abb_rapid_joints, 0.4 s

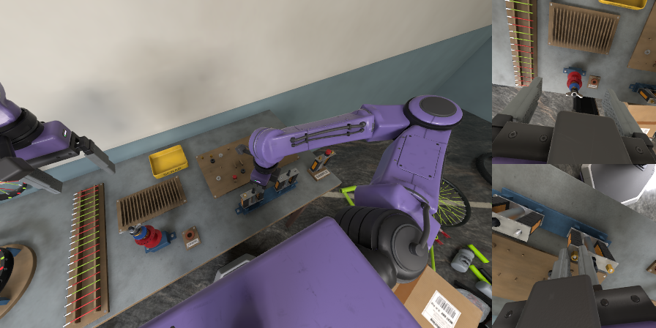R joints 117 68 62 142 -56 -97 -116, 326 -201 119, 0 0 -100, -60 80 0, 16. L joints 161 35 36 107 -11 -96 69, 442 201 312, 0 0 -100, 0 -100 0, 94. Torso joints 743. Base. Head -27 55. Camera 115 -33 621, 52 -26 -82, -45 -89 0
T_ROB_R: MoveAbsJ [117.3,68.1,62.1,142.5,-56.4,-96.8,-115.6], vmax, fine, tool0;
T_ROB_R: g_MoveTo 16.3;
T_ROB_L: MoveAbsJ [160.9,35.2,36.0,107.0,-10.9,-96.0,68.6], vmax, fine, tool0;
T_ROB_L: g_MoveTo 94.0;
Set_torso [743.2];
Set_base [0.0,0.0,0.0];
Set_head [-26.9,54.6];

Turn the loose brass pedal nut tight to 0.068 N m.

T_ROB_R: MoveAbsJ [117.2,68.1,62.1,142.1,-55.9,-96.7,-116.1], vmax, fine, tool0;
T_ROB_R: g_MoveTo 0.3;
Set_base [0.1,0.0,0.0];
